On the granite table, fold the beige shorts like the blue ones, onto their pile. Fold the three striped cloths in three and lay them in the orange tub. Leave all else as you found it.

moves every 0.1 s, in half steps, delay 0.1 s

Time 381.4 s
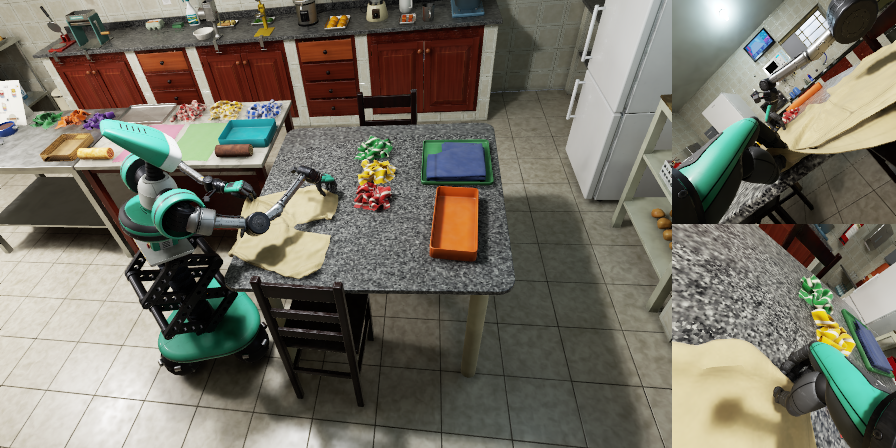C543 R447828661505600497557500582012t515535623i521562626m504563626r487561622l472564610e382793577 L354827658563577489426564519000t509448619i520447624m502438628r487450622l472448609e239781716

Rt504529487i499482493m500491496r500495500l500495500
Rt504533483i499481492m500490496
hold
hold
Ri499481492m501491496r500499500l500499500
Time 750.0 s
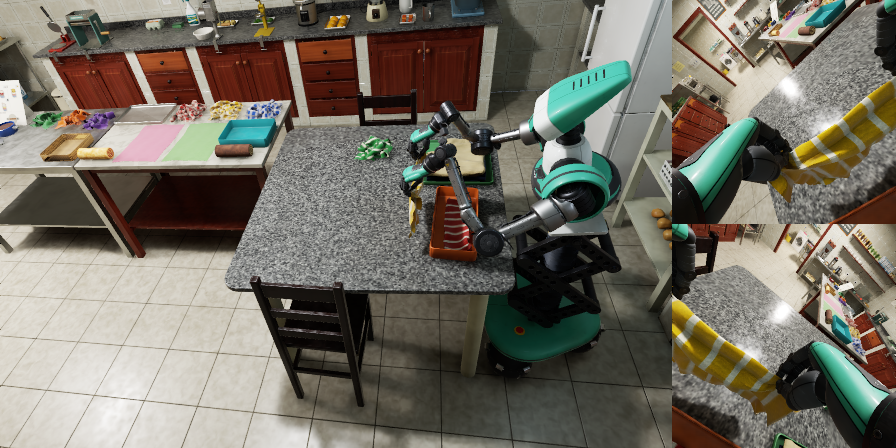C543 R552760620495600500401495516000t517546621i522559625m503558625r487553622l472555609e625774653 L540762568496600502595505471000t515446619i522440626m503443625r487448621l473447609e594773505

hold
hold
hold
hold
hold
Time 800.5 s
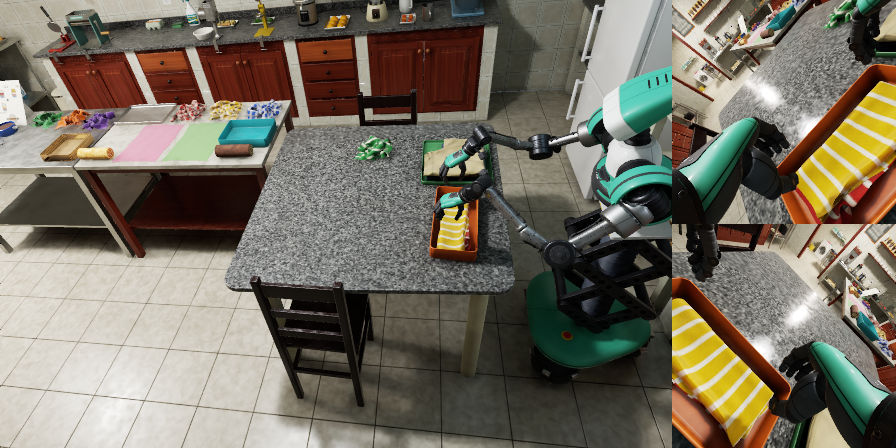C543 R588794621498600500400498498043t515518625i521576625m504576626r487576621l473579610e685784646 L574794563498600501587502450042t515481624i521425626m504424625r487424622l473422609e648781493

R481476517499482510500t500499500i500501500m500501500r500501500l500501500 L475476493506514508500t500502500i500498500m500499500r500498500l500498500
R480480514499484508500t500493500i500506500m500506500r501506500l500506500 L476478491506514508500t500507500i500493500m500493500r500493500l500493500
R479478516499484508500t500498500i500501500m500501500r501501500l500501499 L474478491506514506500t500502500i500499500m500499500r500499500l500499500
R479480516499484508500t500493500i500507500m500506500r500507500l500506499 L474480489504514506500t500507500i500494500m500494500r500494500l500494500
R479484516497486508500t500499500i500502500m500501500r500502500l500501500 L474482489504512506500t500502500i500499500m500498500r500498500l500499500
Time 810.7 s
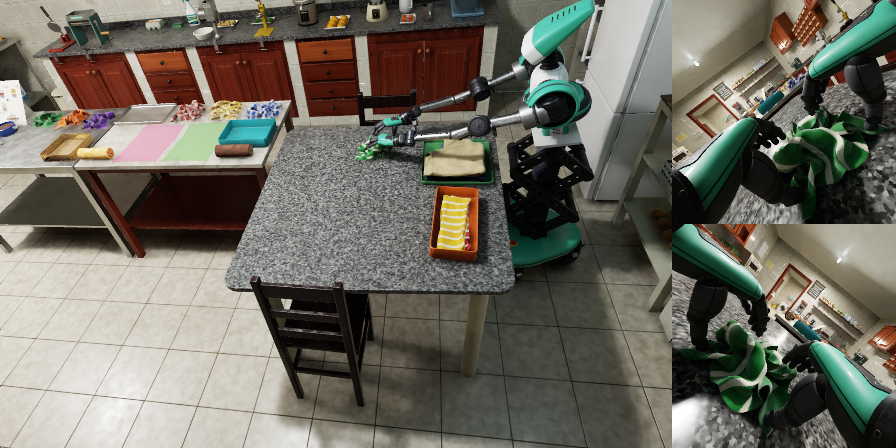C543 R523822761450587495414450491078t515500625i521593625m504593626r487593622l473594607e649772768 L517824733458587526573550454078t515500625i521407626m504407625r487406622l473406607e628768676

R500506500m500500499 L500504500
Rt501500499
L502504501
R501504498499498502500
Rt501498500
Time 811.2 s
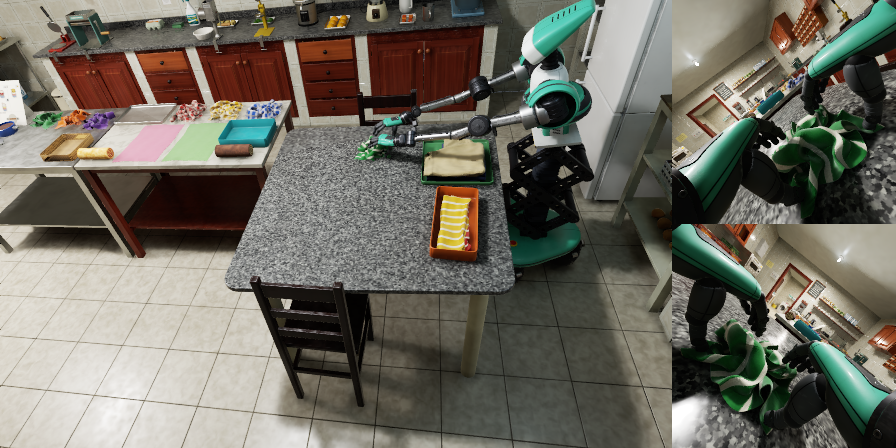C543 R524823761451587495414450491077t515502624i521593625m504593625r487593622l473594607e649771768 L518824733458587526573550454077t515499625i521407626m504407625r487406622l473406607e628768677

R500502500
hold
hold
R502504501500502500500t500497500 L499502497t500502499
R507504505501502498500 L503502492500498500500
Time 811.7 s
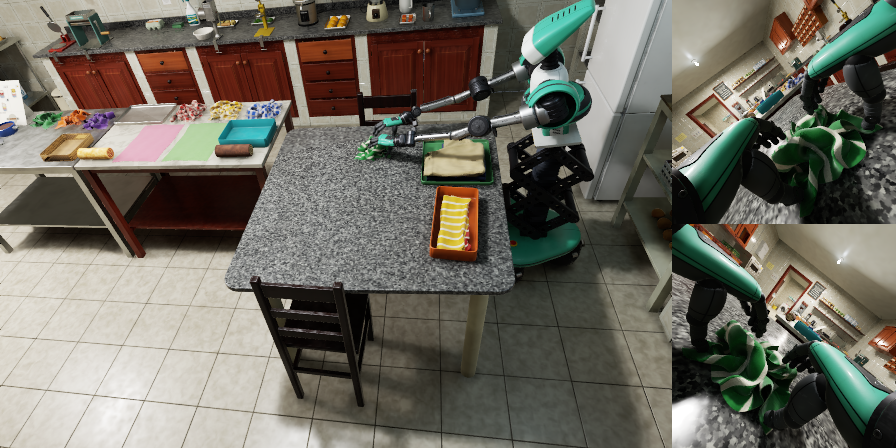C543 R523822761450586494414450491077t515501624i521593625m504593625r487593622l473594607e649771768 L518824733458587526574550454077t515499625i521407626m504407625r487406622l473406607e628769676

R511506510501504498500 L505504485499496497500
R516504514501506496500e527554525 L510502478499496497500t500503500e514556450
R522506516499506496500t500496500 L511504474499494497500e518596432
R521508524499510496500t500499500 L510506465497490497500t500501500
R518506521499508496500 L508502467499490497500
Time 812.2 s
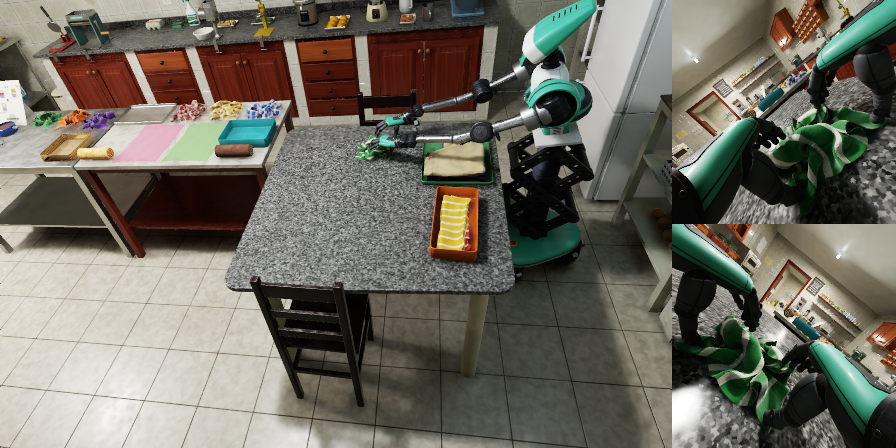C543 R527823763452588496413452494076t516503625i521593625m504593625r487593622l473594607e654779772 L520825730459588525575548455075t516497624i521407626m504407625r487406622l473406607e630777670

R523506519501506496500t498496499 L511502474499494497500t499504500
R526504518501504498500t498495499 L515502476t499504500
R526504518501504498500t498494499 L513502475499498497500t499505500
R524504517t498494499 L513504475499496497500
R524504515501502498500 L513504475
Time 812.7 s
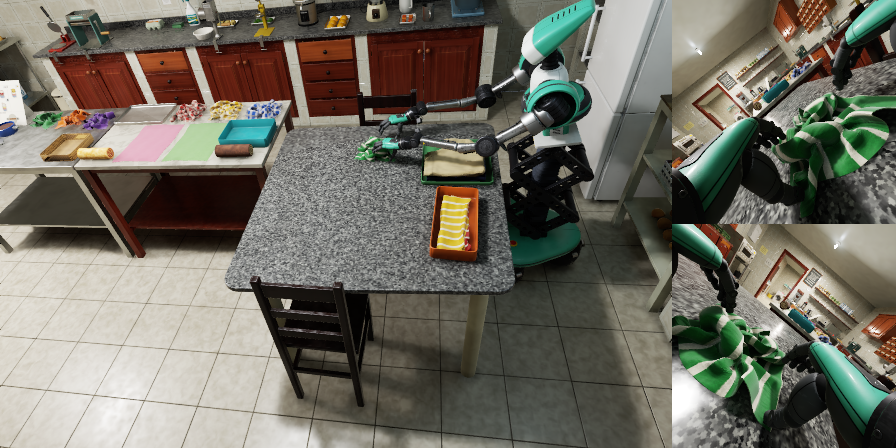C543 R533823768454589499411454498077t515501624i521593625m504593625r487593622l473594607e660788776 L523825722460589521579545459077t515499625i521407626m504407625r487406622l473406607e634786662

R524506515501504498500 L514504478498496499500
R525506513499504497500 L514504478
R527504514499504497500 L514502478499496497500t500499500i500501500m500501500r500504500l500503501
R528504512501504498500 L516502478t500492501i500504501m500503500r500505500l500504502
R526504509501502498500 L517504481499498497500t500486501i500507501m500504500
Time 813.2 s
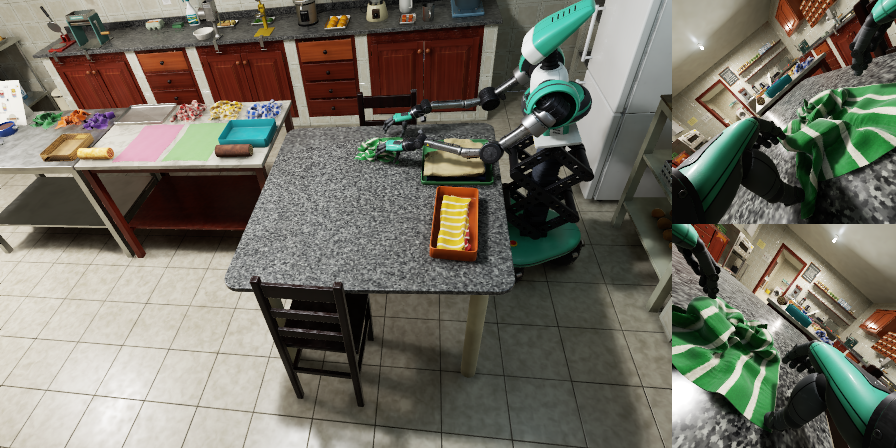C543 R538823771456590500410456501078t514500624i521593625m504593625r487593622l473594607e666793779 L526825717460590519581544461078t515500625i521407626m504407625r487406622l473406607e638791656

R527504508501502496500t500496500 L519502481501496498500t500488500m500504500r500503500l499501500
R530504506501504496500 L521500484501496498500t500496500i500502500m500502500l500501500
R530504504499504497500 L522500487498496499500t500512499i500494499m500496500r500495500l500496498
R529504502499504497500t501497500 L524502485l500496499
R529504502501504498500t501498500 L524504485499496497500l500497499
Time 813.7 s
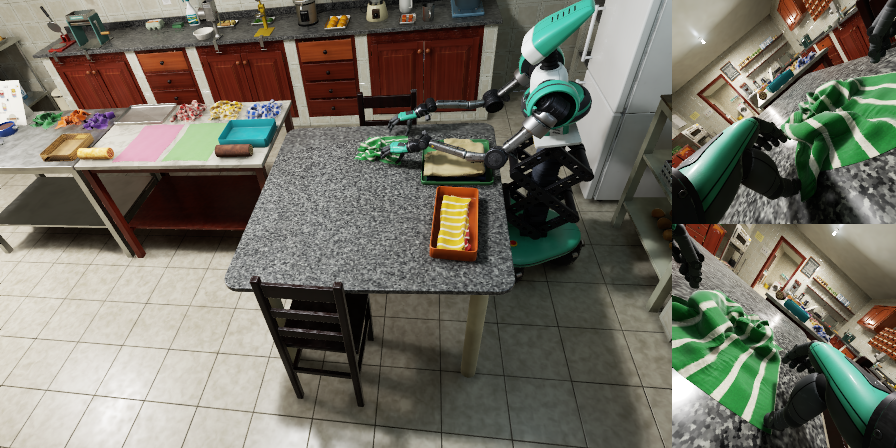C543 R546823773458591501409458504079t514499624i521593625m504593625r487593622l473594607e672798780 L532825712461591517583542463063t515489626i521412626m504410625r487411622l473410609e643796652

R529504502501504498500 L524506485t500507499
R527504501501504498500 L526506488499496497500l500499500
R528504499t500498499 L526506488499496497500t500506499
R529504497499502497500t500498499 L526506488499496497500t500507499
R526504499499504497500 L525504490499498497500
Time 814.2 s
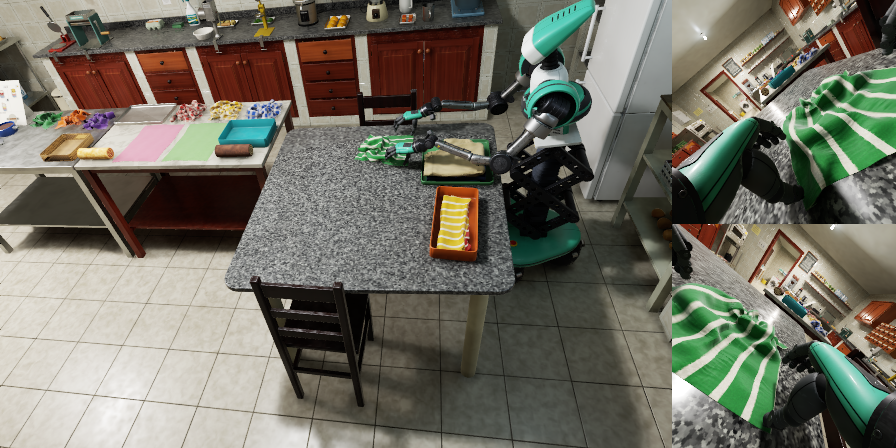C543 R554823774459591503409459507079t515500625i521593625m504593625r487593622l473594607e678802781 L538825709462591515585541466075t515497625i521407626m504407625r487406622l472406607e648801648

R518502496 L520504492499498497500t500506499
R512502496501502498500t500498500 L512504496t500506499
hold
hold
Rt501499500
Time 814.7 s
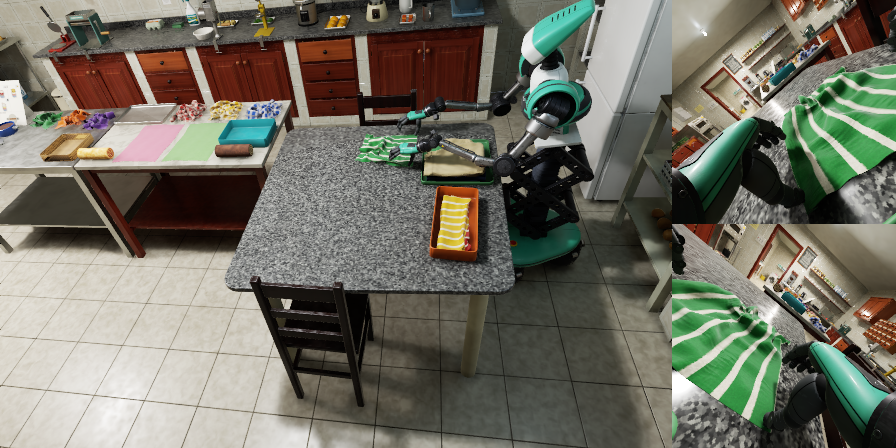C543 R558824773461592504408461509079t515500624i521593625m504593625r487593622l473594607e682805781 L543825707463592514586539467079t515501624i521407626m504407625r487406622l472405607e651803647

hold
R500498500t500501500i500499500m500499500l500499500 L500502500t499500500m500501500
R500494500e498494512 L500498500t500499500
R498486499501498498500r500497500l500498501e494490517 L499490502499500497500t500498501m501500500r500504500l500503501
R498478499499498496500t500508500i500496500m500497500r500494500l500496502 L499480502498500495500t500490501i500504500m500502500r500506500l500505502
R498478499498498493500t500502500i500498500m500498500r500499500 L499478504496500492500t500497500i500501500r500501500l500499500
R492482497498500489500t500502500i500499500m500499500r500497500 L495482507496498488500t500497500i500504500m500505500r500502500l500502501
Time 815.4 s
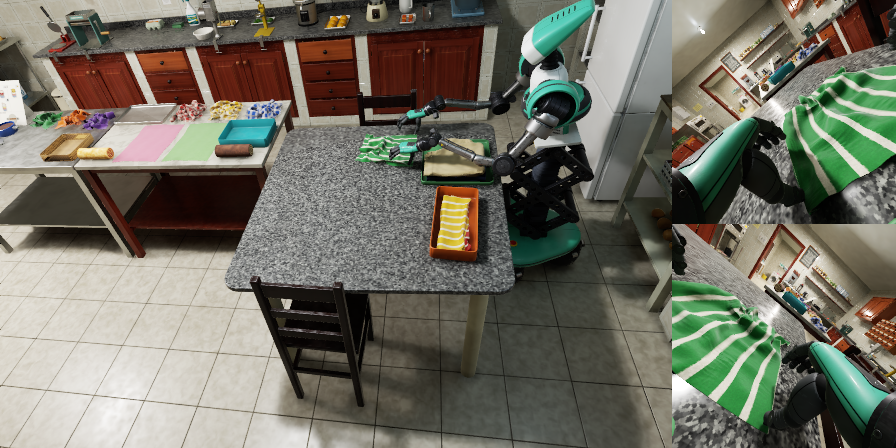C543 R558821773463593503408463508075t515502624i521592625m504592625r488591622l473592608e681803783 L543823707465593513587537466075t515498625i521408626m504407625r487410622l473408608e650802647

R487488495499502485500t500511500i500494500m500496500r500496500l500497500 L492488512495498485500t500498500i500504500m500505500r500504500l500504501
R480490491499502485500t500501500i500498500m500498500r500498500l500499500e461474497 L488490517495498485500t500497500m500505500r500504500
R478492490498502487500t500504500i500495500m500495500r500495500l500497500e461470501 L486494516496498486500i500504500m500505500r500504500l500505500
R476494491500502489500t500501500i500496500m500495500e461468501 L484494520496498488500t500497500i500504500m500504500r500503500e469472521
R476494489500502489500t500503500i500495500r500495500l500495500e462468499 L486494521495498490500t500497500i500504500m500505500r500505500l500504500e467468516
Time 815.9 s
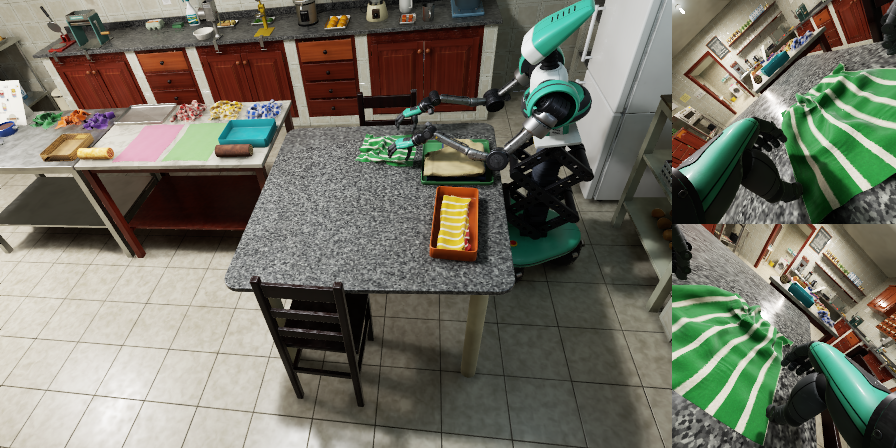C543 R555819772473596503404473509063t515509625i521587625m504588625r488587622l473588609e672797783 L541821709475596509591526467065t515493625i521413626m504414625r487414622l473412609e643797652

R478496490500502489500t500504500i500496500m500495500r500497500e463468497 L487494519496498488500t500497500i500504500e469468516
R476496489498502489500t500504500i500495500m500495500r500495500l500496500e463466495 L485496518496498488500t500497500i500504500m500505500r500505500l500504500e469466521
R476498491498502487500m500495500e460462492 L483498517496500488500t500497500i500505500
R477500494499502485500t500504500i500496500m500496500l500497500e462460488 L483502517495500485500t500497500i500504500m500503500r500503500l500503500
R479506495498500487500t500509499i500495500m500498500e464462483 L486508516495500485500t500496500
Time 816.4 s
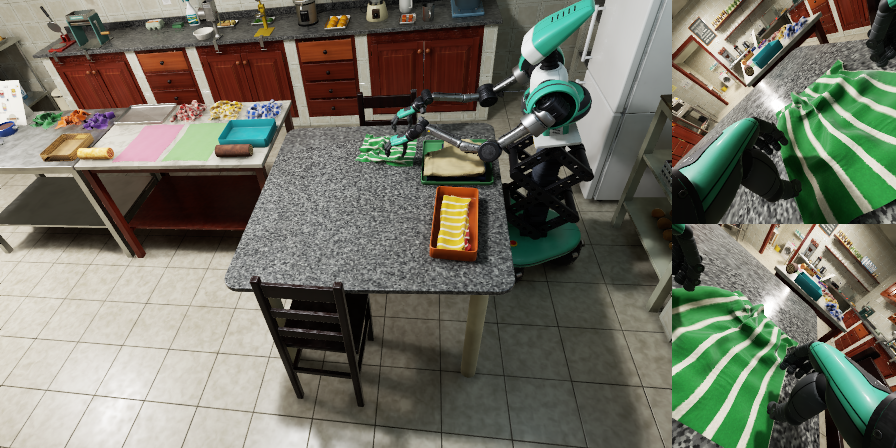C543 R549818769485599502402484512051t515514625i521579625m504580625r488579622l473582609e663789782 L537820714487599505593514467053t515489625i521420626m504421625r487421622l473419609e635788657

R481512493498500487500t500501500i500498500r500498500 L488512515496500488500t500496500i500502500m500501500r500502500
R485516495498500487500t500504500i500497500m500498500 L490516511496500488500t500494499i500504499m500502499
R487516495500500489500t500498500i500501500 L491516507497500490500t501487498i500509499m500505499l500501500
R491512497500500494500m500499500 L493514508498500493500t500499500i500501500m500501500
R494508498499500496500 L496510505i500497500
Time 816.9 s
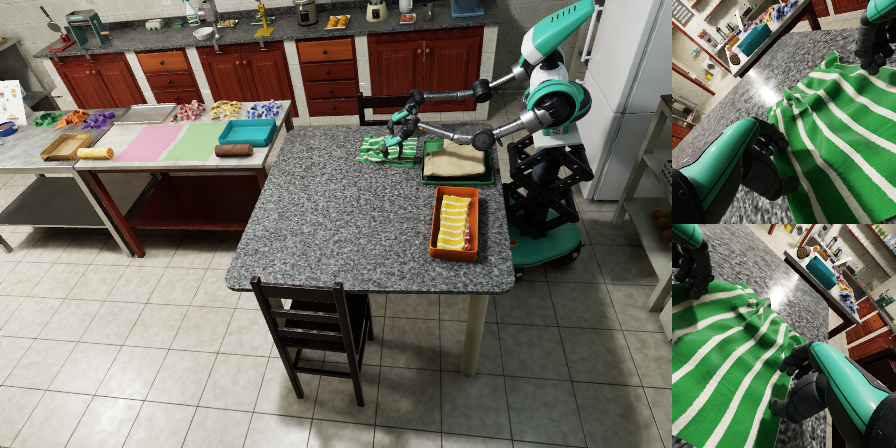C543 R545821768497600500401497512042t515519624i521575625m504576625r488577622l473580609e654779776 L534823717499600501594501467040t515480624i521426625m504424625r487423622l473420609e630779666

L499502502498500499500
Li500498500
hold
hold
R499510502 L498508499
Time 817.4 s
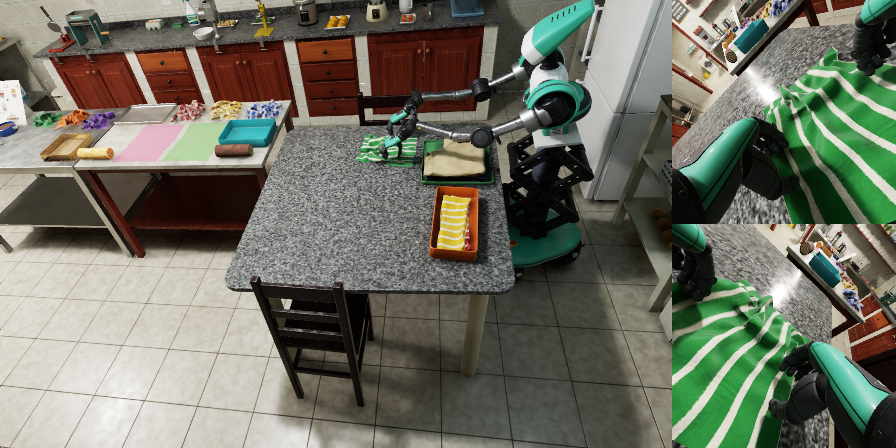C543 R544822768499600500401499512044t515517624i521576625m504576625r488577622l473580609e653777775 L534824718500600500594500467044t515482625i521424625m504424625r487423622l473421609e629777667

R497518503 L496516499
R495522502 L496520501
R496518501 L496518501
R498512499 L497512501502498501500
hold
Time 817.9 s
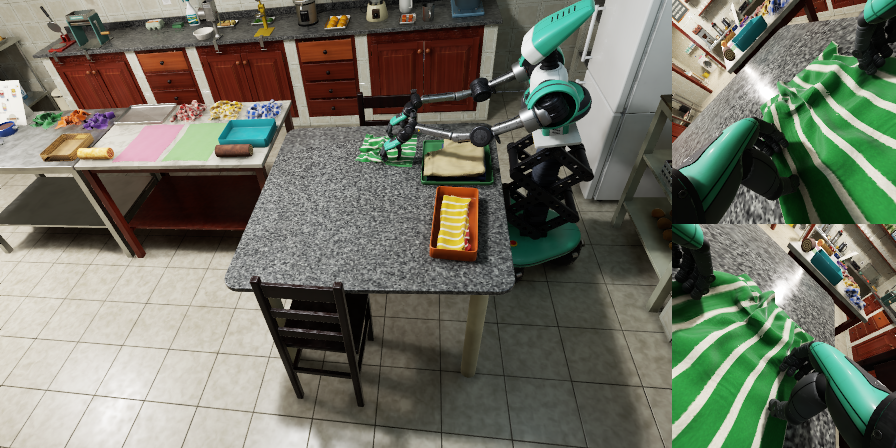C543 R543827768499600500401499512044t515517624i521576625m504576625r488577622l473580609e652776774 L532829718500600500594500467044t515483625i521424625m504424625r487423622l473421609e629776669

L500500500500500500500
hold
hold
hold
R500502500 L503500499
R500506500499502502500 L503502499
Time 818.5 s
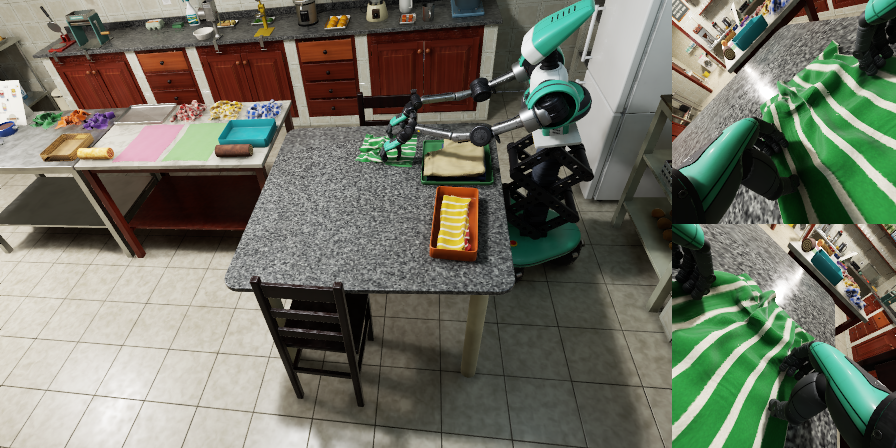C543 R543827768499600500401499512044t515517624i521576625m504576625r488577622l473580609e652776773 L532829718500600500595500468044t515483625i521424625m504424625r487423622l473421609e629776669

R500508500 L501506498
R500508500 L500508500
R500508500 L500508500
R500512500 L502506501
L500508500m500499500
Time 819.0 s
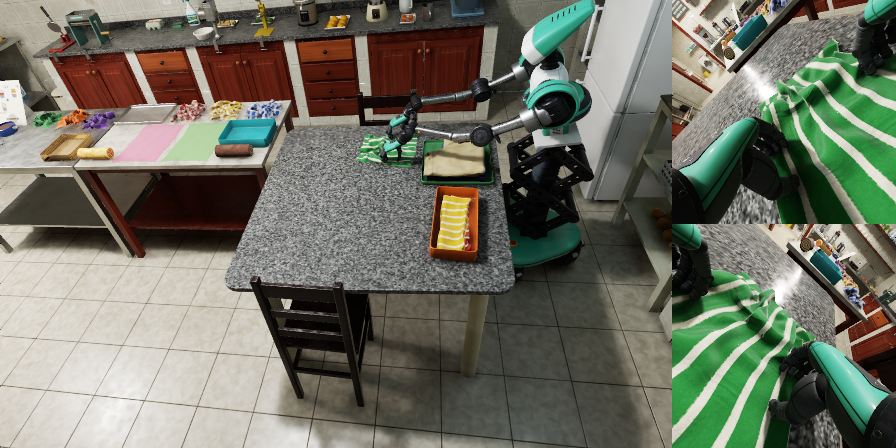C543 R543828768498600500401498513045t515517624i521576625m504576625r488577622l473580609e652777773 L533830718500600500595500467044t515483625i521424625m504424625r487423622l473421609e629776669

L500510500
hold
Rt501501501
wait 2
R500512500501500498500 L498512499m500499501
R500512500501498496500 L498512499499500497500
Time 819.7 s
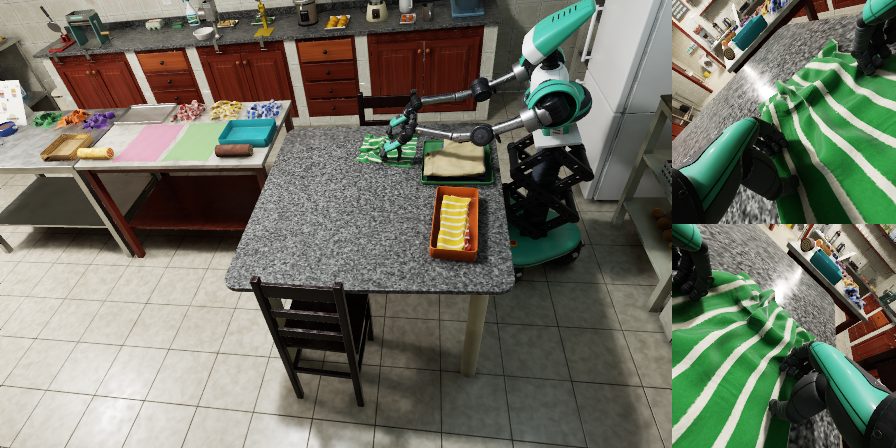C543 R543828768498600500401498513045t514517625i521577625m504576625r488577622l473580609e652776773 L533830718500600500595500467044t514483624i521424625m504424625r487423622l473421609e629776669

R500512500501498496500 L500512500499500496500t501500500
hold
Rt501501500 L501512498t501500500
Lm500498501
R500514500 Li500499501
Rm500500501
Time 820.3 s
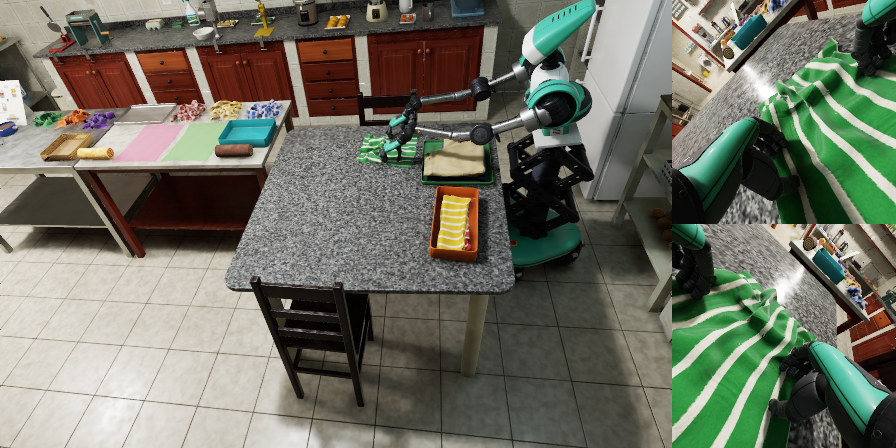C543 R543828768499600500401499512044t515517625i521577625m504576625r488577622l473580609e651775772 L532830718501600500595499467044t515483624i521424625m504424625r487423622l473421609e629775670

hold
Rt502501499 Lm500498501
Li500498500
L501512498m500497501
L501512498498500499500
R502512501t499503500i500498500m500499500r500495500l499495500 Lt500497500i500502500m500501500r500505500l500505500
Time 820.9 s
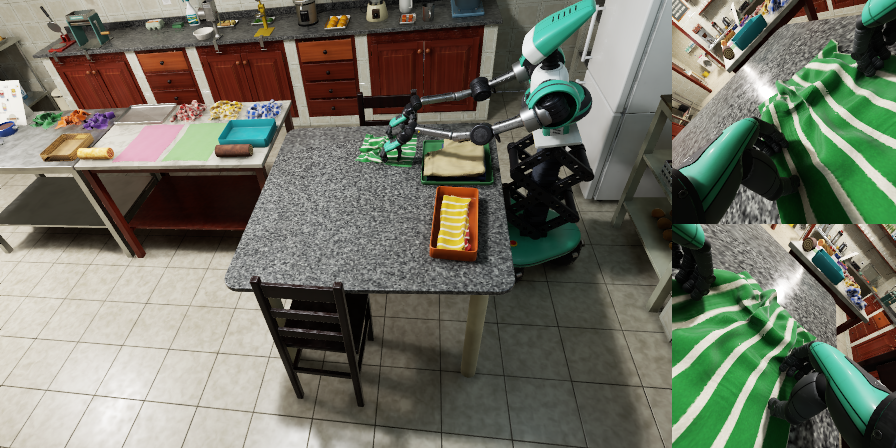C543 R543828768499600501401499512043t516518624i521576625m504575625r488577622l473580609e651775772 L533830718500600500595500467044t515483624i521424626m504424625r487423622l473421609e629775670

Rt500511498i500494499m500497499r500494500l499493500 L501512498t500489498i500507499m500503499r500507500l500507500
R502514501499500497500t501523495i500488498m500494499l500494500 L501512498500500500500t501478496i500513498m500506499
R502514501498500499500t503534489i500481496m500490498r500496500l500496500 Lt503467489i500519495m500510497r500504500l500504500
R504512501500500500500t503530488i499482495m500489497r500496500l500496500 L501510496500500500500t503468487i499519494m500511497r500504500l500504500
Rt501517494i499488497m500491499r500494500l500494500 L501508496500500500500t502482493i499512497m500509499r500505500l500506500
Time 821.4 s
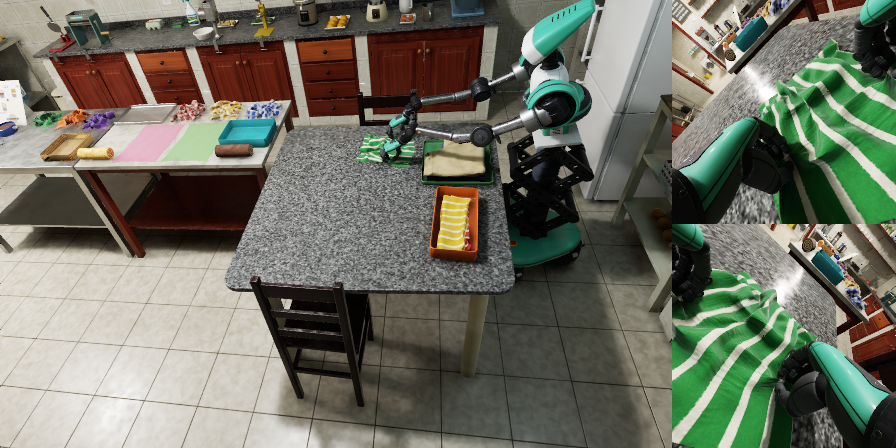C543 R542829768498600500401498512004t518545617i521561623m504567623r488570622l472572609e651775772 L532831718499600500594501467006t517457618i521440622m504432623r488431622l473428609e630777669

R504510501500500500500t500504500i500493499r500493500l500493500 L503508499t500496500i500506499r500506500l500506500
R504510501499502502500t499497503i500496500m500499502r500494500l500494500 L503508499501500503500t500503503i500504500m500502501r500506500l500506500
R503512503t499494503i500496500m500499501r500495500l500495500 L501510498t499505503i500503500m500501501r500506500l500505500
R501514503502500501500t498492504i500497500m500499501r500496500l500496500 L501512498t499508504i500502500l500504500
Ri500499501m500500501 L501512498500500500500t499507504i500501501m500500502r500503500l499503500
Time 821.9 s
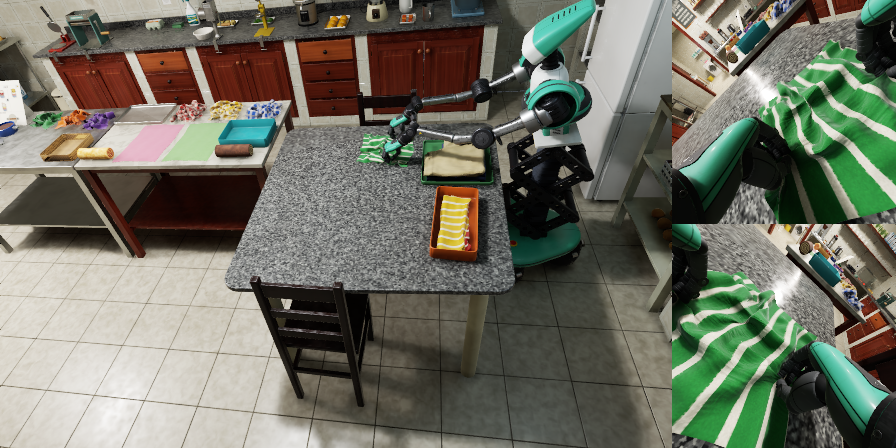C543 R543829768496600500401496512001t517544619i520559623m504561623r488561622l472563609e653778773 L532831718496600501594504467001t516456619i520441623m504439623r487439622l473437609e630779668

R504514501500500500500t499492503i500502501m500502501r500501500l500501500 L503512499499500502500t500507503r500502500
R504514501500500500500t499491503i501506502m500503502 L503514499t500499500i500502500m500500501r500502500l500502500
R504516501500500500500t500498501i500502501m500501501r500499500l500499500 L501514498500500500500t500498500i500503500m500501501r500503500l500503500
R502516501500500500500t501507498i500497499m500498500 L501514498502500501500t501492497i500506498m500503499
R502516501500500500500t502518493i500490497m500495499 Lt502488495i500507498m500504499
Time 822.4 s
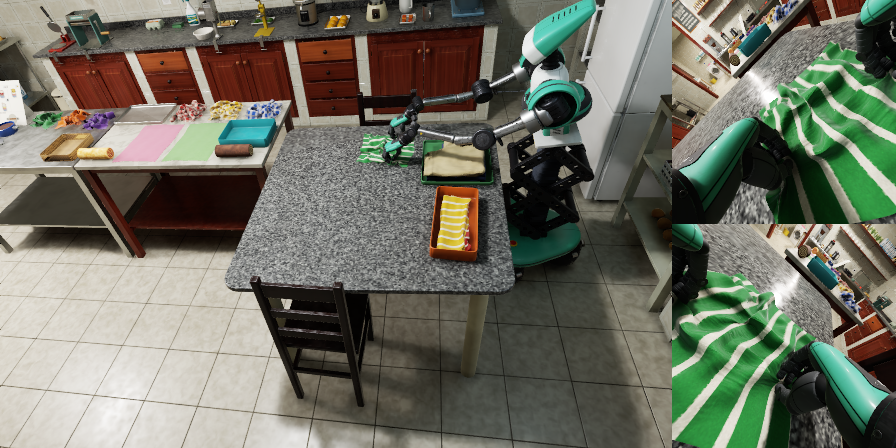C543 R543829768493600501401493512006t516540622i521560624m504561624r488560622l472562609e654779774 L533831718494600502594506467002t516459622i520444624m504441624r487443622l472441609e631780667

R502516501500500500500t503527486i500485494m500493497l500499500 L501514498500500500500t503479490i500512495m500506498r500502500l500501500
R504514501500500500500t503524487i499485495m500493498r500498500l500498500 L501512498499500502500t503478489i499513495m500506498l500501500
R504514501500500500500t503524487i499485494 Lt504475487i499515494m500506498
R502514501500502500500i499484494m501494498r500498500l500498500 L501512498501498503500t504474486i499517493m501506498r500501500l500502500
R501514503502502501500t504524486i499483493m501493497r500498500l500498500 Lt504474486m501506498r500502500l500502500
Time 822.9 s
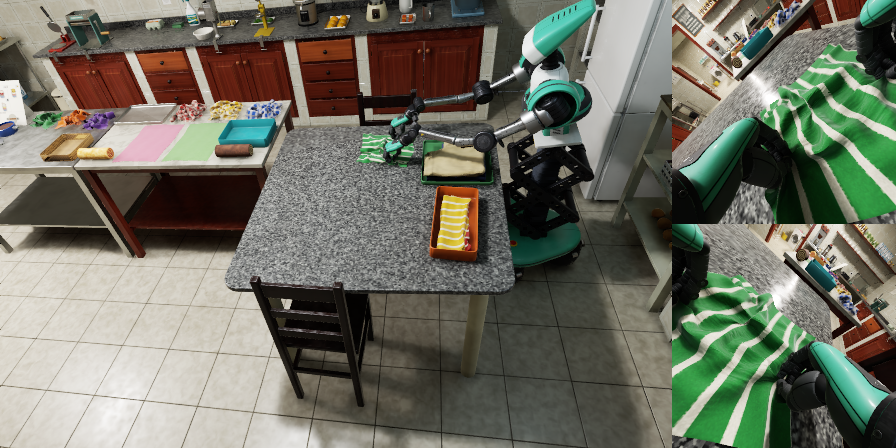C543 R543829768491600501401491512000t516547620i521559624m504557623r488557622l472559609e655781775 L533831718491600503594509467000t516456621i521444624m504445623r487445622l472443609e632782666

R501516503501500503500t503524486i499482493r500498500l500498500 L501514498500500500500t504473485i498518492m501506498l500502500
Rm500492497r500498500l500498500 L501514498500500500500i496518492m500507497r500502500l500502500
Li498519492r500502500l500502500
Rt503525486r500499500
Ri498481493r500499500l500499500 Lt506474485m501507497
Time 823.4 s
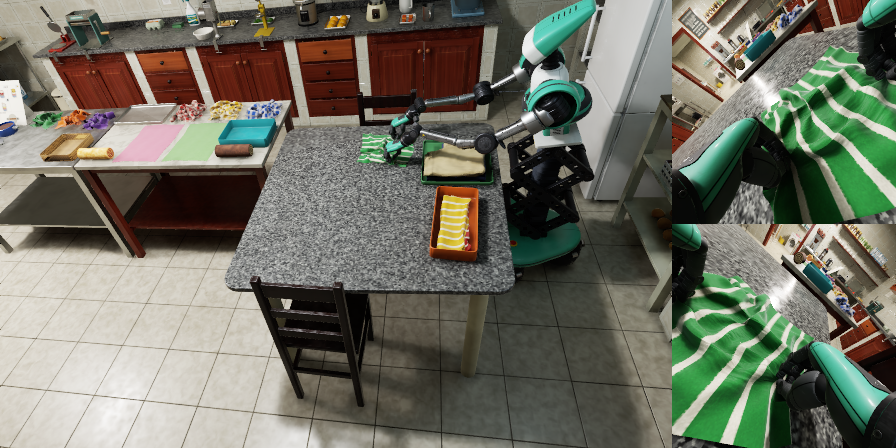C543 R543829768488599502401488512000t517547620i522558624m504556624r488555622l472557609e656782775 L533831718489599504594512467000t514455621i516444624m503446623r487448622l472446609e633783665

Rm501493497 Li503520492
Rt503526485r500499500 L499514497
R501516503i499480492m501492497r500499500l500499500 Lt504473485
Lt503474485m501507497r500501500l500501500
Rr500499500l500499500
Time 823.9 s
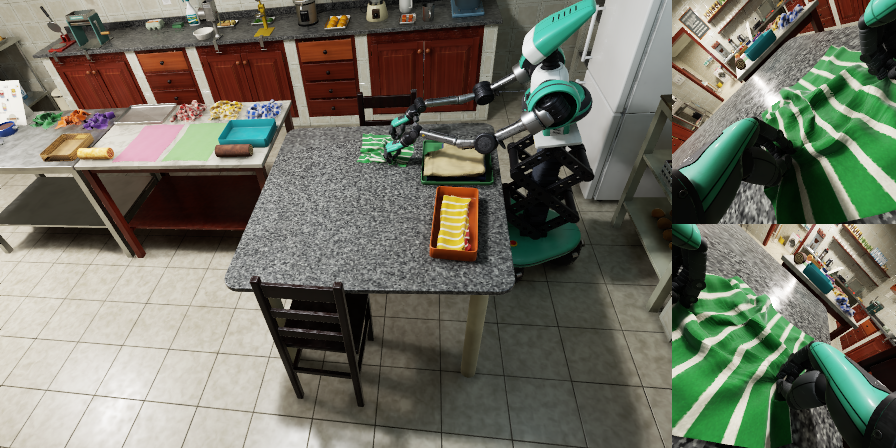C543 R543829768488599501401488512000t516547621i520558625m504555624r488553622l472555609e656782775 L533831718489599504594512468000t518453620i528446625m504447623r487449622l472447609e633783665

Rt504527484m501492496l500499500 Lr500501500
Lm501508497l500501500
R501516503
R501508503 L500506500t502474485
R502498505 L501496498r500501500
R502482507 L501480498
R502466505499502497500 L499464497i491518492
R501452503t504527484i500479491r500499500 L499452496l500501500
